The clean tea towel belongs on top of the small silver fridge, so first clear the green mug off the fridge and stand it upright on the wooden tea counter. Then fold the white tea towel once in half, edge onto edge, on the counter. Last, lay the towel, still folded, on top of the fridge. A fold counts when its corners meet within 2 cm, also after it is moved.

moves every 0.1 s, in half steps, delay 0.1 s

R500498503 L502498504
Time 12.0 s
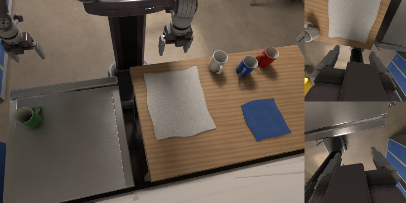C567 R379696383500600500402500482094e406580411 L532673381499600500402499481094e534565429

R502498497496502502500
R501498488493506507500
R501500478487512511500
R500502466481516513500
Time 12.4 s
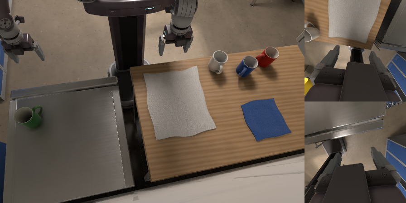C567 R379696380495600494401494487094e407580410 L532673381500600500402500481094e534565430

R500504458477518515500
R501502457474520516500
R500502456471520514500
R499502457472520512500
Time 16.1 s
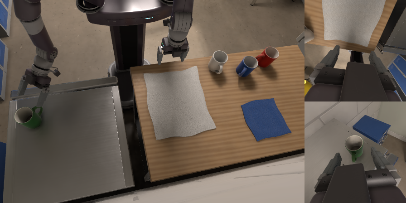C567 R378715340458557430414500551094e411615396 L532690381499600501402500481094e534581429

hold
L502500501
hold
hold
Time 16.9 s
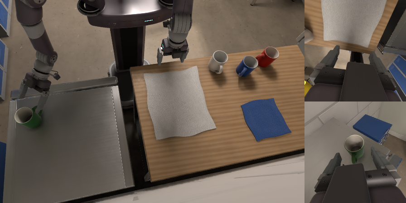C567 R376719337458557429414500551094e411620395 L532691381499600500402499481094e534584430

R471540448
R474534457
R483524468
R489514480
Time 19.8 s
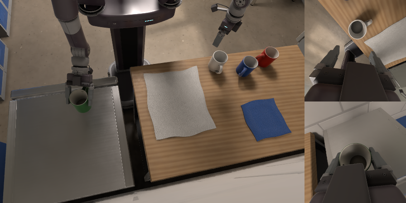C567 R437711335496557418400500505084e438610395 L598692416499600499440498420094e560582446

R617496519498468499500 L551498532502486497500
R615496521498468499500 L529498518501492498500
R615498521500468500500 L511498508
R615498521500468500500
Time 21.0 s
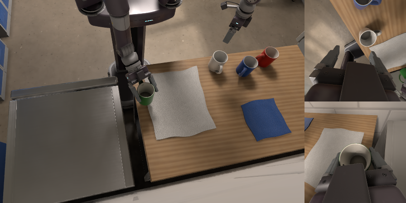C567 R516711347548557433419499441084e476613403 L608692422500600500447500415094e566584448

R613496524501476498500
R613496521500476500500
R613496521498478499500
R611496523500480497500
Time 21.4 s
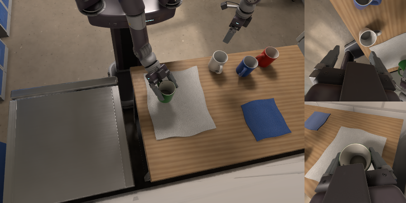C567 R538711351557558441428500430084e483615405 L608692422500600500447500415094e566584448

R610496524501480498500
R610496522500480500500
R610494522500482500500
R610494522498484499500
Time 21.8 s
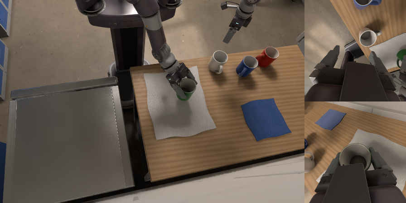C567 R562712355564558450439500421084e493620408 L608692422500600500447500415094e566584448

R610494522498484499500
R609496523501486498500
R609494523501486498500
R609494523498486499500
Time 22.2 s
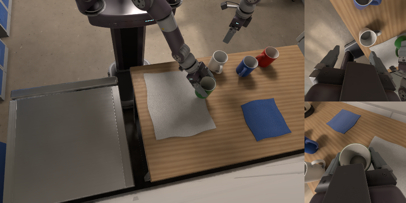C567 R587712359569558457448500415084e502629410 L608692422500600500447500415094e566584448

R610494522498488499500
R589502519500490497500e539572508 Le503502500
R554514514e530556502 Le501502498
R529522508e519550501
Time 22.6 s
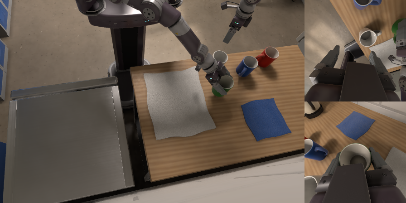C567 R609714363573558463454500411084e512647413 L608692422500600500447500415094e566584448

R520526507498498499500e510556503 Le503500500
R511528505500498500500e504554501 Le504500498
R502528504e499546502
R498522503e497534500
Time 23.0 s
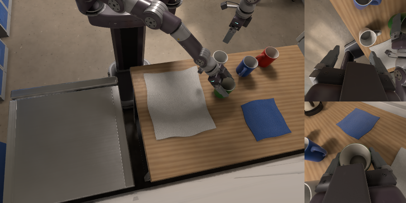C567 R612720364573558463455500411084e513656413 L608692422500600500447500415094e566584448

R496516502e497526500
Re498516499
R493508503
hold
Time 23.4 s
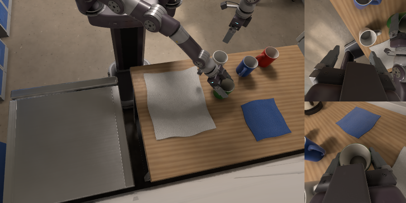C567 R612722364574557463455500410084e513660413 L608691422500600500447500415094e566584448

hold
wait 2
L496496502
hold
L496496502
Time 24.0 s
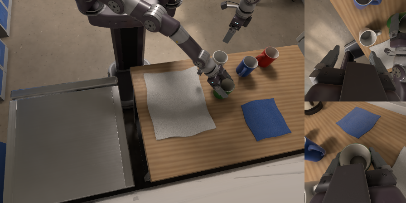C567 R612722364574557463455500410084e513660413 L608691422500600500447500415094e566584448

hold
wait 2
R493510503500500500510
hold
hold
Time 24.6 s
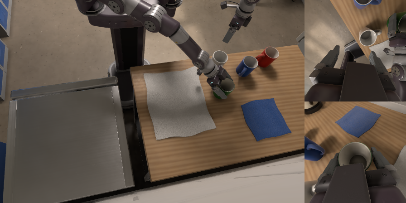C567 R612724364574557463455500411094e513661413 L608691422500600500447500415094e565584448

hold
hold
hold
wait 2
R483486507 L493498493500496500500
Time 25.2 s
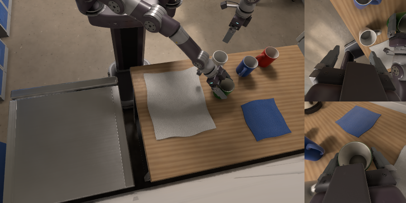C567 R612724364574557463455500411094e513661413 L607691422500600500447500415094e565584448

R466472517 L487498484500492500500
R447456526500498500500 L483498473498486499500
R431446532500498503500 L478498462498482499500
R421444528500498507500 L473498451500480500500
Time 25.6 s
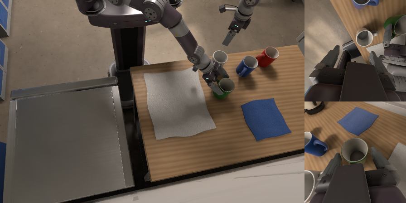C567 R604717368574557464456500410094e512645413 L605691417500600500455500411094e564584446

R418450518498498513500 L469498446500476500500
R420462499495494524500 L469502444498474499500
R423474484492492531500 L470506442498476499497
R424484476493490534500 L468512441500476500500
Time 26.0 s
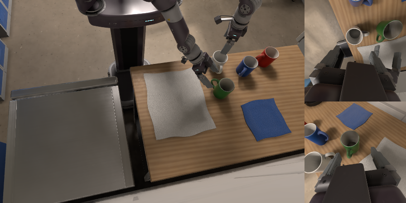C567 R586708370567565464459492409094e506623414 L599692405500600500471500404094e563585441

R424490473494488535500 L468518438497478500500
R425494471496490534500e478464482 L471524445497482500500e501512478
R429496476498490530500e491484489 L473526451497484500500e502520462
R426500477501490530500e480478481 L474528454500484500494e503514478
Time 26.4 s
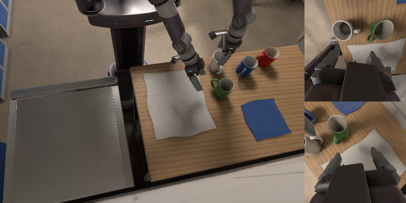C567 R571707364552578466470479407094e499614412 L593697392500600500487500401091e562589432

R418500474504488532500e488490486 L473534451500486500500e502528455
R414502473506484533500e475484477 L471540448498486499496e503516472
R410502471506484533500e487494484 L472544446497486500500e500536451
R411506473508484533497e477498474 L472544446497486500496
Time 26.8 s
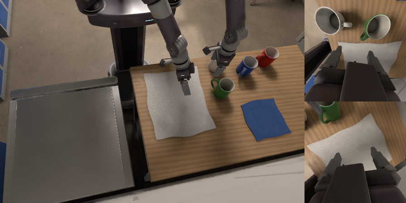C567 R554707358535589473486476404094e494609408 L587705381501600500498500400081e562594423

R413514475511484533500 L473544449498486499500
R416524477512482531492 L473542449498486499497
R420532478514482529500 L473542449497484500500
R425542481517482527491 L475540453497484500497
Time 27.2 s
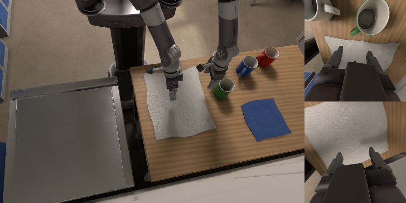C567 R533713352514598486505485401083e489612399 L580716368501600501511500401074e561606410

R430546482518482523500 L477534459497488500500
R440542487516484519496 L482526467497490500500
R456530493512488514500 L486518478500492500500
R475516497507492507500 L491508491500496500500
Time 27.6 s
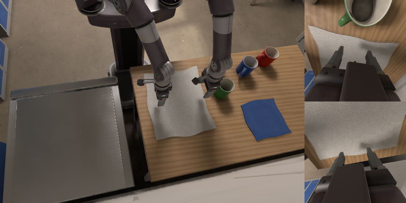C567 R522721349502600498518498402070e487619393 L577722361500600500519500402071e560611405

R490506500 L496502499
hold
hold
R497498500
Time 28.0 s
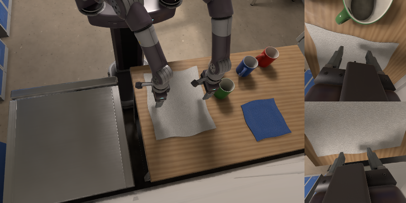C567 R520723349500600500520500402070e487621391 L576723360500600500520500402071e560613404

hold
hold
R494498501
hold
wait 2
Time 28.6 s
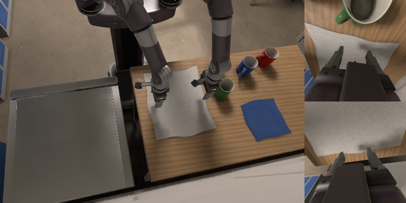C567 R520723348500600500520500402070e487621391 L576723360500600500520500402071e560613404

R503516502 L496518502
R507536505500498500500 L494540505500498500500
R507550505 L494556505498496499500
R505552503500498500500 L495560504498496499500
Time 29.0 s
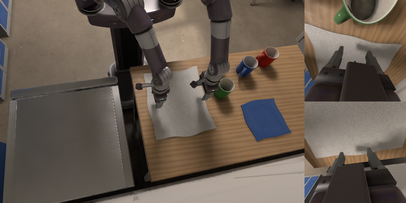C567 R521727349500600500521500402070e488625390 L576728360500600500520500402071e560616402

R502542504 L495550504
R499530502 L498534503
R498522503 L498522503
R498516503 L498516503
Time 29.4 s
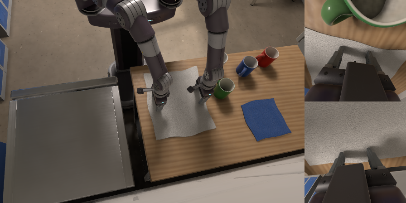C567 R522737349499600500522500402070e490632389 L576739361500600500522500402071e561624399

L499510502
R497504500 L499510502500500500497
L497510500500500500509
hold
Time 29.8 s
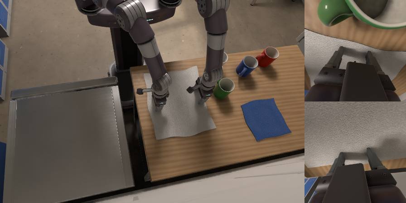C567 R522738349500600500521500402070e490634389 L576740361501600500522500402068e561625399

L498510503
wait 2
L498508503
R499504502500500500490 L498506503500500500490
hold
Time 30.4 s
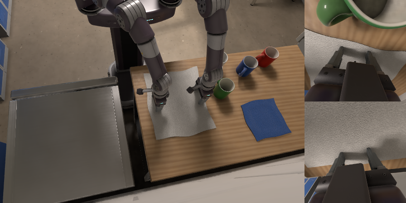C567 R522738349500600500521500402070e490634389 L576740361501600500522500402070e561625399

R496504502502500501490 L498504503499500502490
L498504503499500502490
R498504503500500500490 L498504503500500500490
L498504503500500500490
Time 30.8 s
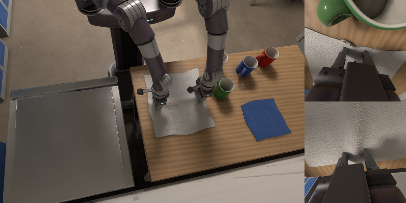C567 R522738349500600500521500402041e490634389 L576740361500600500522500402045e561625399

R496504502500500500490 L499504502500500500490
L499504502500500500490
R496504502502500501490 L499504502500500500490
R496504502502500501490 L498506503500500500490
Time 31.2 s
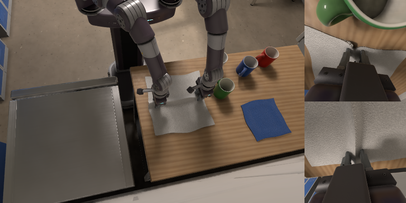C567 R522738349499600500521500402021e490634389 L576740361500600500522500402026e561625399

R497504500500500500497 L498506503500500500490
hold
R496504502
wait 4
R496504502500500500491 L499506502500502500491
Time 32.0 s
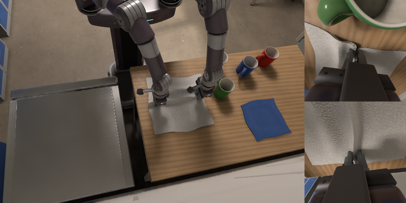C567 R522738349500600500521500402018e490634389 L575740361500600499522499402017e561625399

R496504502500502500491 L499506502500502500491
R496504502500502500495 L499506502500502500495
hold
hold
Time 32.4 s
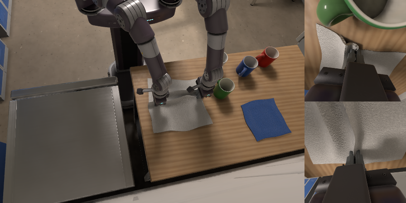C567 R522738349500600499520499402003e490634389 L575740361500600499521499402003e561625399

hold
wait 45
R497500500502498501500 L499502502
R499484502 L498484503501498498500
R499462502500498500500 L498462503
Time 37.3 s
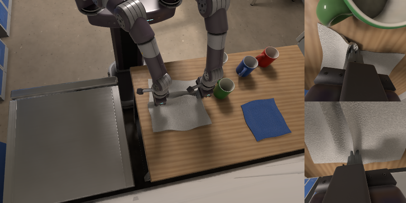C567 R522738349500600500521500402003e490634389 L575740361500600499521499402003e561625399

R496442502 L498442503500500500500
R495436504 L498436506
R495446504 L499444504
R497460500 L499458502
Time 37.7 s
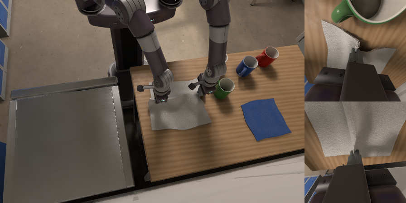C567 R522728349500600500522500402003e489625391 L575730361500600499522499402002e560617402

R498478499 L500476500
L500490500
hold
hold
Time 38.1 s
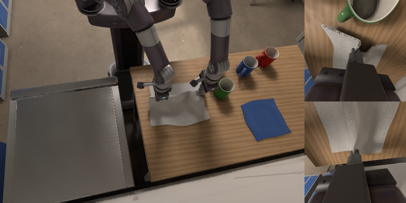C567 R522723349500600500522500402003e488622392 L575725361500600500522500402002e559613404

hold
hold
hold
R497482498498500499500 L500480497498500499500
R496460492496500499500 L499458492495500497500
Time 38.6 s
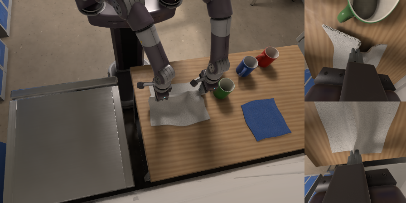C567 R522723349500600500522500402003e488622392 L575725361500600500522500402002e559613404

R493438485491500499500 L498436486493500495500
R493424478490502497500 L496422478490500497500
R494420467487502498500 L496418465486502500500
R493426458482502497500 L496422453481502499500
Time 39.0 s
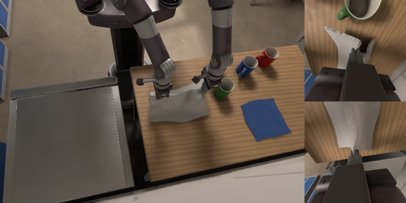C567 R522710345502600494521494402003e485614394 L575712357501600494522494403002e557606408

R494432449478502497500 L498428444478504499500
R494438447478504497500 L496434440476504500500
R494450457481502496500 L496446450480504501500
R495464469485502497500 L497462466486502500500
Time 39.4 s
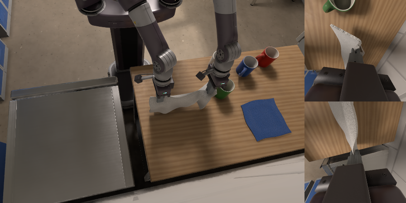C567 R521695335504598480519480404003e481608396 L574697346501598479519479404002e555600412

R496482485 L498480482491502499500
hold
R496498502 L497496500
hold
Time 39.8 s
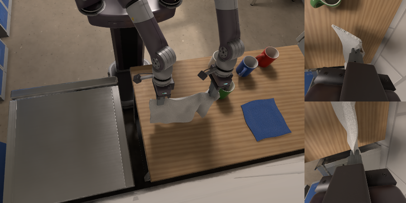C567 R520691330505596474518473405003e480606396 L574693341500596473518473405002e554599412

hold
hold
hold
hold
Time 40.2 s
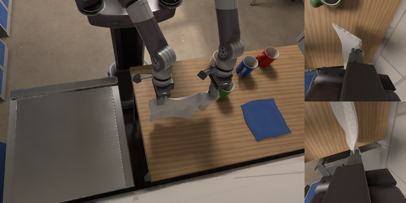C567 R520691331505596474518473405003e480606397 L574693341500596473518473405002e554599412

hold
hold
hold
hold
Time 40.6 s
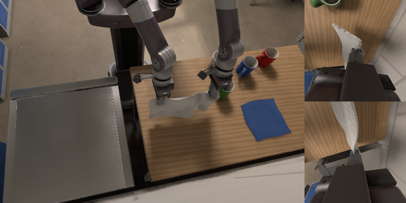C567 R520691330505596474518473405003e480606397 L574693341500596473518473405002e554599412

hold
hold
hold
hold
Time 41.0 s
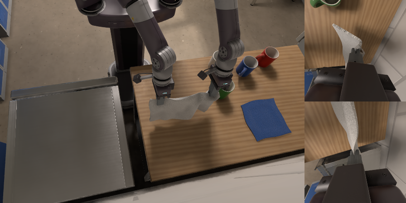C567 R520691330505596474518473405003e480606397 L574693341500596473518473405002e554599412

hold
hold
hold
hold
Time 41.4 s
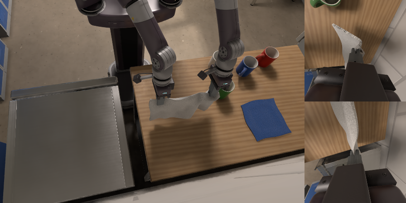C567 R520691330505596474518473405003e480606397 L574693341500596473518473405002e554599412

hold
hold
hold
hold
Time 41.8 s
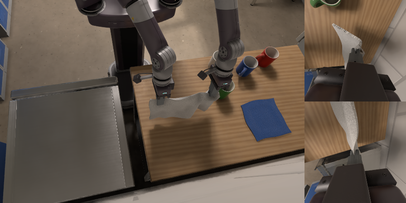C567 R520691330505596474518473405003e480606397 L574693341500596473518473405002e554599412

hold
hold
hold
hold
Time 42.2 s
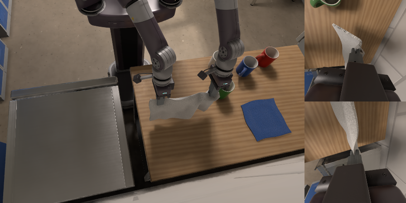C567 R520691330505596474518473405003e480606397 L574693341500596473518473405002e554599412

hold
hold
hold
hold
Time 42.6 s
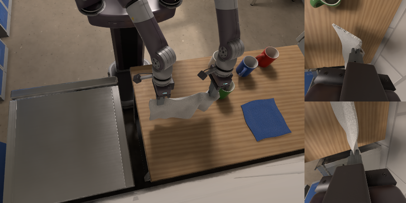C567 R520691330505596474518473405003e480606397 L574693341500596473518473405002e554599412

R496516512 L496516512499500502500
R493534524497500500500 L495534524
R490546542 L491546540
R485550558 L487550557
